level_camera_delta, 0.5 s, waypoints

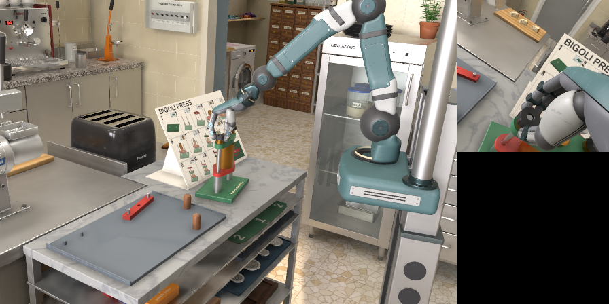R -2 458 1460, -11 98 -19, -86 0 51, 20, tips 11 28 124, 25 62 125, 6 64 124. Base. Camera 670, 2 33 94, 100 -6 0

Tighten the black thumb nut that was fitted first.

R501500503485522511485t513532487i497485494m500486495 B500500500
